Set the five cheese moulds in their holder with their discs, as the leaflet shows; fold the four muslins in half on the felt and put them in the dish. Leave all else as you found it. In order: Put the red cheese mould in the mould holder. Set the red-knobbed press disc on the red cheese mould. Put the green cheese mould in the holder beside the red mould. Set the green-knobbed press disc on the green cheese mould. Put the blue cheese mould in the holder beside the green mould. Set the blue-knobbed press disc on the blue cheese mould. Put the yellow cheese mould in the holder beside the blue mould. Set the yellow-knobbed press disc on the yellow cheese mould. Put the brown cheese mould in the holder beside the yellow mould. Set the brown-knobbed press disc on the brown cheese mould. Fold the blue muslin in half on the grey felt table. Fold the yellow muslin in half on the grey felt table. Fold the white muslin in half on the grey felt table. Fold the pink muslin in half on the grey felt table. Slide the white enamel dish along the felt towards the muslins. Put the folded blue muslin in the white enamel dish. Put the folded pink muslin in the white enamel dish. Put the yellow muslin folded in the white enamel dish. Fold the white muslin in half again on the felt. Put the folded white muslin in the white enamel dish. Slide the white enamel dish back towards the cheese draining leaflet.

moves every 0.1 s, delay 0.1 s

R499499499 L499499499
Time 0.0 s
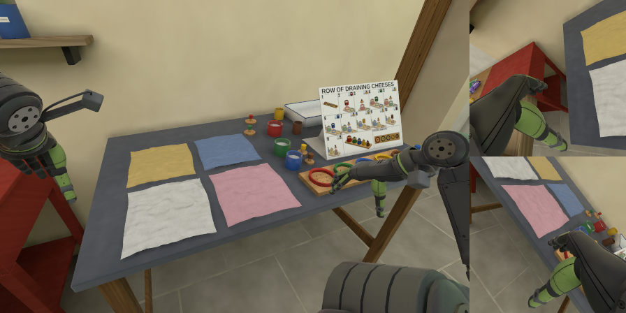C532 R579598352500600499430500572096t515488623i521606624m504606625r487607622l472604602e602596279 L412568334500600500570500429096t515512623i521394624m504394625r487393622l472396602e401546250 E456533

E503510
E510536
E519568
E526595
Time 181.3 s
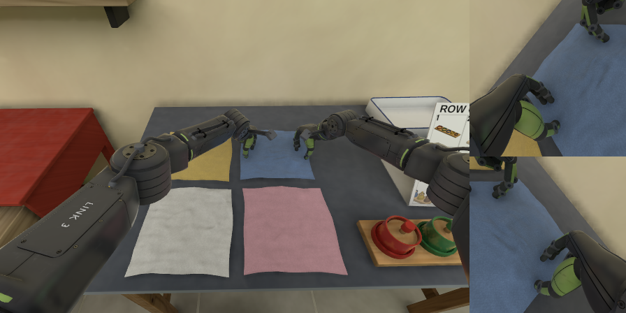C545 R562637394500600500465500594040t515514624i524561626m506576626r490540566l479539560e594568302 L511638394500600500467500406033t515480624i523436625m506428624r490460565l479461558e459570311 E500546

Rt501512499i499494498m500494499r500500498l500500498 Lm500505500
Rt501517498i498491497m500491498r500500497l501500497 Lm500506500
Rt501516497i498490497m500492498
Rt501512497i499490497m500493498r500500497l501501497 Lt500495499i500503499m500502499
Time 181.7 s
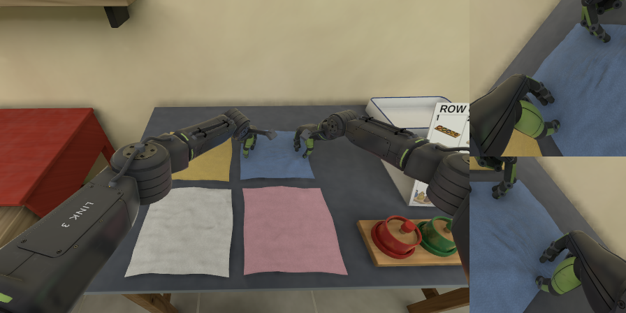C545 R561637394499600500465500594025t515523624i523557626m506570625r490540565l479539558e594568302 L511638394500600500467500406034t515480624i524434626m507430626r490460566l478461560e459570311 E500546

Rt501511498m500495499r500500497 Lt501488498i500506499m500505498r500500498l501500498
Ri500496499m500496499r500500497l501500498 Lt501483497i499508498m499507497r500500497
Rt499493502i501502502m500499502r500500504l500499504 Ll501500497
Rm500499502 Lt501486497i499505499m500504499r500500497l501500497
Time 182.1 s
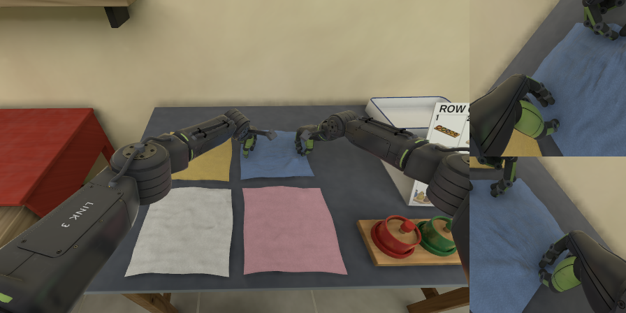C545 R562638394500600500465500594005t516534622i522547623m506562623r490540561l479540555e594568302 L511638394500600500467500406025t515476624i523439625m506435624r490460565l479461558e459570312 E500546

Ri501501502m500499502 Lt501489498m500503500r500500497
Ri501499501m500497501 Li500503500m500503500r500500497l500500498
Ri501498500m500497501 Lt501495499i500503500m500503500r500500497l500500498
Rm500496501 Lt500496499i500503500m500504500l500500498
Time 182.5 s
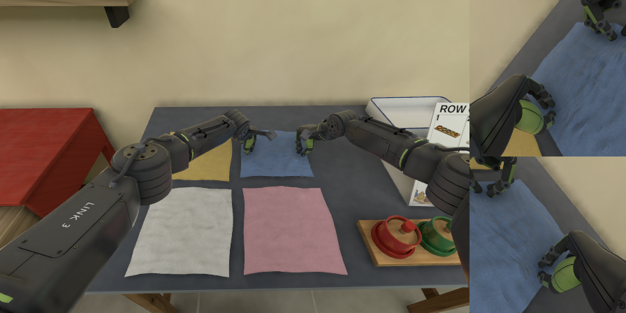C545 R561637394500600500465500594010t515529623i523548625m506560625r490540566l479539560e594568302 L511638394500600500467500406006t516463621i522444623m506439623r491460561l479461555e460570311 E500546

Rm500496501 Lt499505503i501499502m500500502r499500506l500500505
Rm500495500 Lt499505503i501500502m500501502
Rt500507499i499498499m500498498 Lt499503503i501501502m500502502
Rt501513498i498496498m500495497r500500497l500500498 L498502497t500498501i501503501m500503501
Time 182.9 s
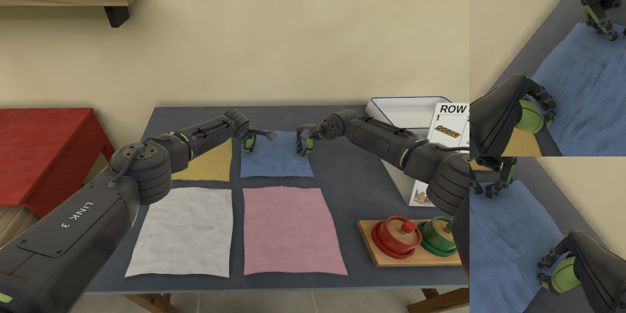C545 R561637394500600500465499594011t515526624i524546624m506557626r490540566l479539560e594568302 L511638394500600500467500406006t515464623i523446625m506441625r490460565l479461558e459570311 E500546

R499498499500500500500t501517497i497494498m499494497l501500497 L499499498500500500500t500497501i501504500m500505500
Rr500500497 Lt500495500i500506499m500501500
Rr500500497l501501497 Lt500495500
Rt502509497i499496498m500498499r500500497 Lt500494500
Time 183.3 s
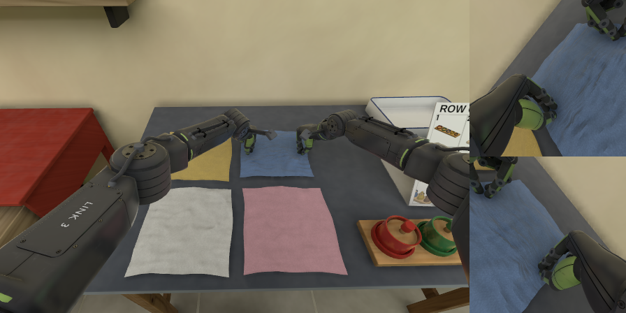C545 R561637394500600500465500594000t515536623i522544624m506551623r490540563l479539557e594568302 L511638394500600500467500406000t515463625i524450625m506445626r490460566l479461560e459570311 E500546

Rm500498499r500500497l500500498 Lt500493499
R500498499t501502502i502504502m501500503r500500505l500499504 L498499499t500492499
R499495499i501507502 L498497499t500494498m500502499
R499491499t501503501i501507502l500500504 L499493498t501491496i498505498m500504498r500499498l500500499
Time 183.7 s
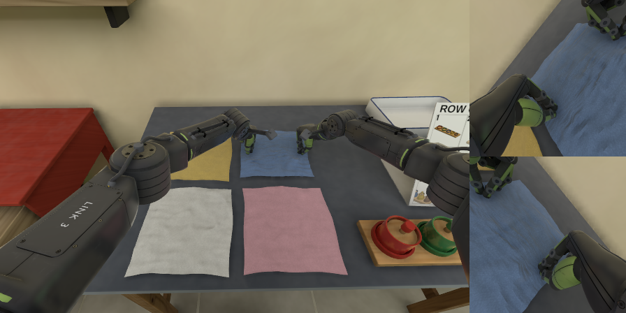C545 R561637394500600500465500594000t514536623i523544623m506549623r490540561l479539555e594568302 L511638394500600500467500406000t515459625i524451625m506443626r490460566l479461560e459570311 E500546

R499487498t501507499i500501500m500496500 L499487498t502486494i497508497m500507497r500500497l500500497
R499486498t501507500i501500500m500496500 L498485497t502485494i497509496m500506497l501500497
R499488499t500507500 L498487498r500500497l501499497
R499491499t501503499i500504501m500502499 L499491498i498505497r500500497l501499497
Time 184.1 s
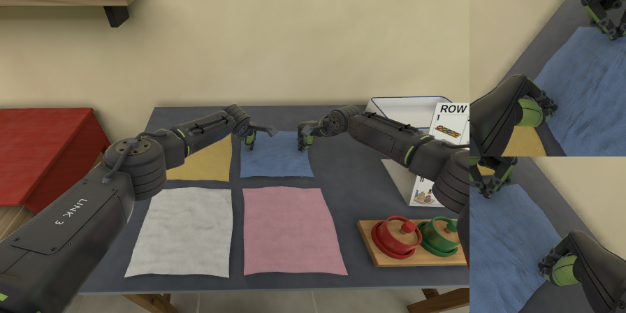C545 R561633394500600500465500594000t514538625i523546624m507548626r490540566l479539559e595566301 L511634394500600500467500406000t514456624i524451625m506447624r490460564l479461557e456568312 E500546

Rt501504498i500504501
Lt502488496i498505498r500500497l500500498
Rt501506498i500501500m500499499 Lt501497499i499502499m500500501r500499497l500500498
Rt501507498r500500498l500500499 Lt501498499i499502499
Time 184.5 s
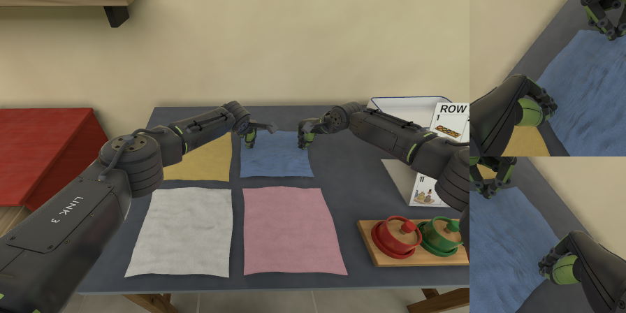C545 R561631394500600500465500594000t515539625i523548625m507551625r490540566l479539559e596565301 L511632394500600500467500406000t514455624i524450625m506447624r490460560l479460554e456567312 E500546

R499498498r500500497l500500498 Lt501498499i499502499m500499500r500498499l500499499
Lr500499501l500500501
Rl500501498
Lm500501500
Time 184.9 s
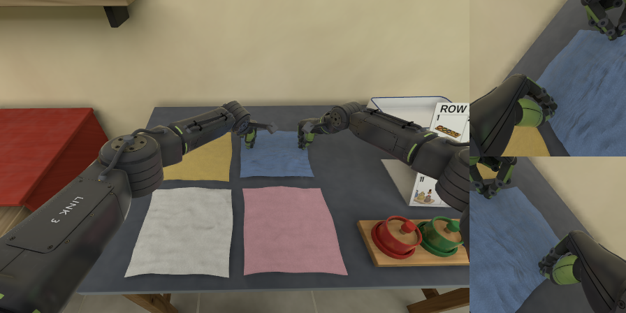C545 R561631394500600500465500594000t514540625i523548625m507550625r490540564l479539558e596565301 L511632394500600500467500406000t514456624i524449625m506446624r490458559l478460553e456567312 E500546

Rr500501499 Lr500500501
Rt501505498 Ll501500501
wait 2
Rt501506498i501501500m499498499
Rr500500499l501500499 Lt501498500i500500501
Lt500509503i501489503m500494502r500502504
Rr499500498l500500499 Lt500524504i503472504m500482504r500504522l502505509
Ri500502500l500500499 Lt500542501i498456500m499461503r497481553l501498536
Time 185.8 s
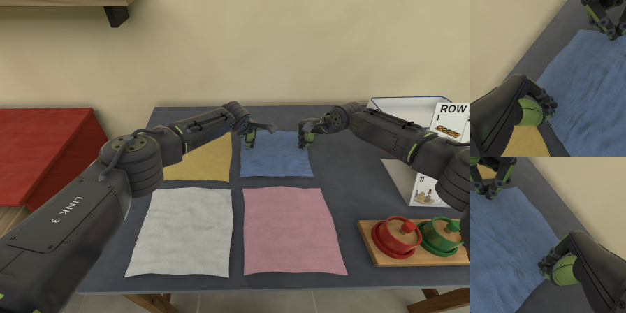C545 R561631394500600500465500594000t514540624i523547625m506550625r490541562l479540556e596565301 L511632394500600500467500406002t515460626i525443627m506443626r490460563l479460555e456567312 E500546

Lt501544497i496459496m498460500r497443556l496469552
Lt501533496i496478497m498466497r496432536l487436537
Li497487497r500451509l492439512
Lt500508498i499491497m499492498r501482499l501467496
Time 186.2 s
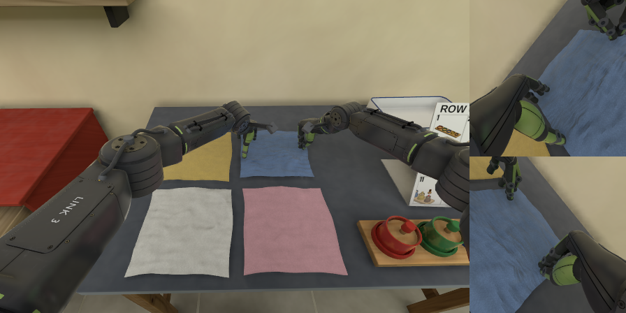C545 R561631394500600500465500594000t514540624i523548625m506550625r490541561l479540555e596565301 L511632394500600500467500406093t515507624i522401626m505398627r487404624l470419610e456567312 E500546

Ri501502500 Lr501494499l502488495
Rt501505499i502505501 Ll501495497
Rt500494501i503513503m501506502r500499503 Li500497499l500496498
Rt500477503i503538504m501524505r500498524l503496510
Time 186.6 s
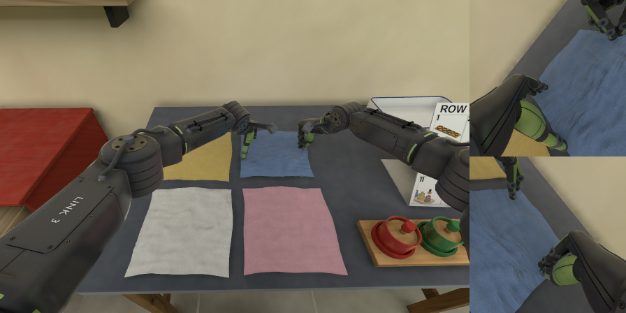C545 R561631394500600500465500594000t514540624i524549625m506550625r490541561l479540555e596565301 L511632394500600500467500406096t515512623i521397625m504393625r488393622l472397603e456567312 E500546

Rt497458501i500550501m500543503r498518552l501502536
Rt501459499i499545497m498542500r495556556l496531552
Rt501469496i497523496m497533496r498567535l488565536
Rt502483496i497513496l491560512
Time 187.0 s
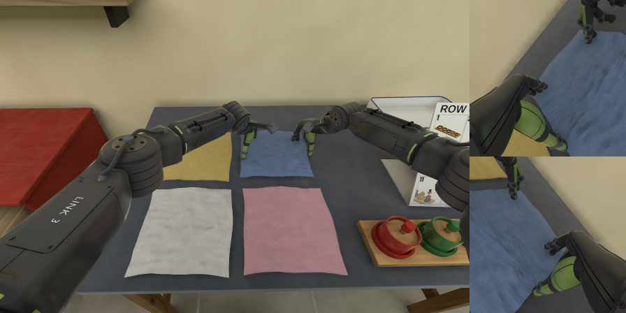C545 R561631394500600500465500594082t513499626i524598627m506594628r487572620l474551603e596565301 L511632394500600500467500406096t515512623i521394624m504393625r488393622l472396602e456567312 E500546

Rt501492498i497507498l500536494
Rm500503499r500506499l502511495
R499499499l501506497
R499500499500502500500 L498500498500498500500
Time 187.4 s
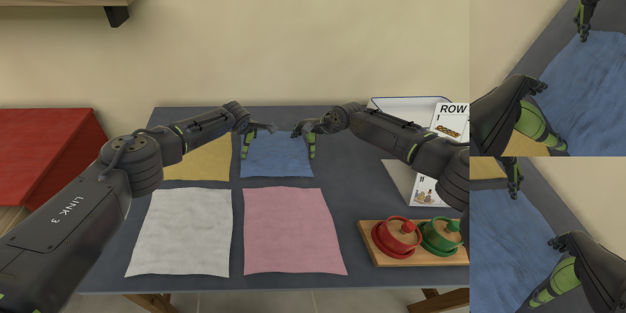C545 R561631394500600500465500594096t515488623i521605624m504606625r487606622l472602603e596565301 L511632394500600500467500406096t515512623i521394624m504393625r488393622l472396602e456567312 E500546

R498502498500503500500r500501500 L498502498500497500500
R498505498500504500500 L499504498500496500500
R498507498500504500500 L499507498500495500500
R498509499500504500500 L499509498500495500500
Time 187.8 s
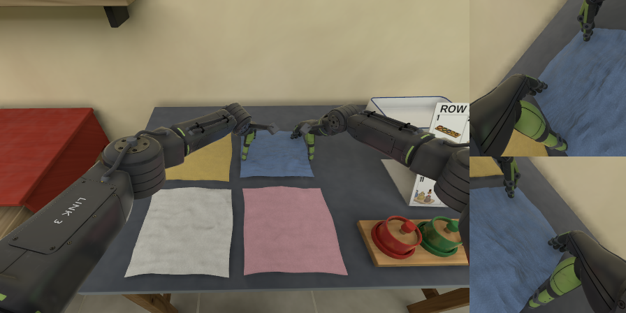C545 R561633394500600500469500595096t515488623i521606624m504606625r487607622l472604603e595565302 L511634394500600500472500404096t515512623i521394624m504393625r488393622l472396602e457567312 E500546

R498509499500503499500 L499509498
R499508499 L499508498
R499505498 L499506498
hold
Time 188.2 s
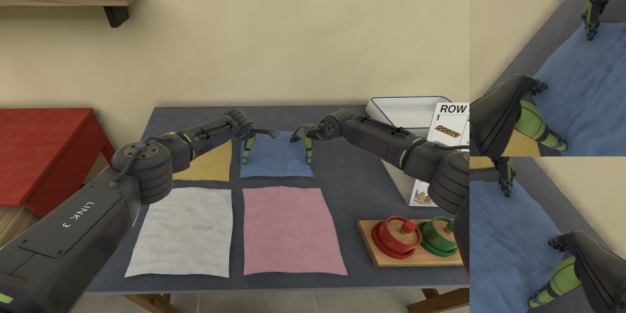C545 R561637394500600500473500596096t515488623i521606624m504606625r487607622l472603603e594567302 L511638394500600500475500403096t515512623i521394624m504394625r488393622l472396602e460570311 E500546

L498501497500499500500
hold
L498501498499500500500
hold
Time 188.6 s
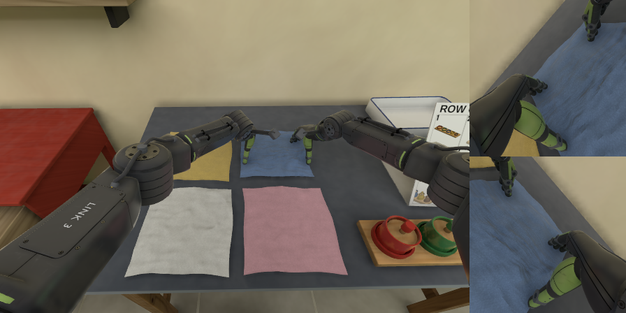C545 R561637394500600500472500596096t515488623i521606624m504607625r487607622l472603603e594568302 L511638394500600501476501403096t515512623i521394624m504394625r488393622l472396602e460570311 E500546

hold
L498501497
Lm501499500
Rm500499501
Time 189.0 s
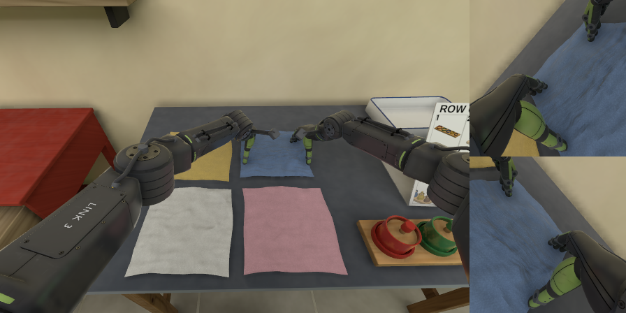C545 R561637394500600500472500596096t515488623i521606624m504607625r487607622l472603603e594568302 L511638395500600501476501403096t515512623i521394624m504394625r488393622l472396602e461570311 E500546

R499499499500500500500
hold
Lm500499501
hold
hold
R499500499 Lm500498500
hold
Rm499499500
hold
hold
Rm500499500
hold
Lm501498500
hold
hold
hold
Lm500497500
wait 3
Lm500497499
Rt500512501i500490501m500492500r500493500l500494503 Lt500488501i500506501m500506499r500507500l500505503
Rt500516501i500484501m500488500r500488500l500490505 Lt500483501i500512501m500511500r500512500l501509505
